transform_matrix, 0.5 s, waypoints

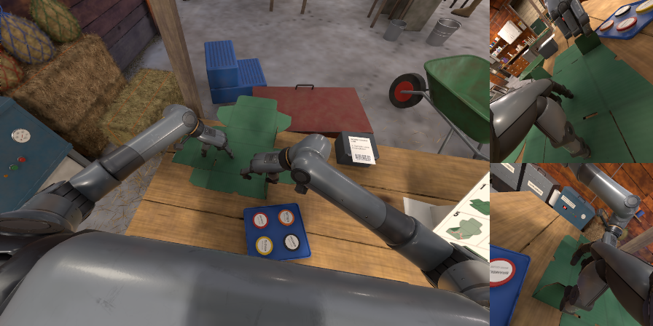R 397 5 70, 2 8 -100, 13 99 8, 26, tips 18 19 107, 27 79 110, 6 44 75, -13 40 67. L 508 174 16, 1 -2 -100, -18 98 -2, 67, tips 17 12 122, 28 -99 125, 6 -44 75, -13 -40 67. Base. Head 9 59. Camera 113 9 636, 51 8 -86, 15 -99 0
right matrix: -0.992 0.127 0.016 0.397 0.128 0.988 0.082 0.005 -0.005 0.083 -0.997 0.070; gripper: 0.026; thumb: 0.018 0.019 0.107; index: 0.027 0.079 0.110; middle: 0.006 0.044 0.075; ring: -0.013 0.040 0.067
left matrix: -0.984 -0.178 0.006 0.508 -0.178 0.984 -0.023 0.174 -0.001 -0.024 -1.000 0.016; gripper: 0.067; thumb: 0.017 0.012 0.122; index: 0.028 -0.099 0.125; middle: 0.006 -0.044 0.075; ring: -0.013 -0.040 0.067
base: 0.000 0.000 0.000
head: 0.153 1.030

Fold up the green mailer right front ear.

right matrix: -0.992 0.129 0.013 0.400 0.130 0.988 0.087 0.048 -0.001 0.088 -0.996 0.018; gripper: 0.032; thumb: 0.017 0.013 0.109; index: 0.027 0.080 0.110
left matrix: -0.985 -0.172 -0.004 0.506 -0.172 0.985 -0.022 0.174 0.008 -0.021 -1.000 0.002; gripper: 0.053; thumb: 0.017 0.008 0.122; index: 0.027 -0.091 0.127; middle: 0.006 -0.043 0.075
